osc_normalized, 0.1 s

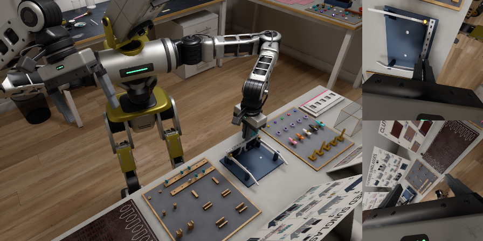R 430 -153 433, 40 19 -90, -36 -87 -34, 110. L 341 323 93, -1 1 -100, -97 -26 0, 4. Base. Camera 935 -95 799, -72 21 -66, 32 94 -5

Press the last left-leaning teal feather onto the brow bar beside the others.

[0.000, 0.000, 0.000, 0.000, 0.000, 0.000, -1.00, -0.001, 0.000, 0.013, 0.003, 0.002, 0.001, 0.99, 0.000, 0.000, 0.000]
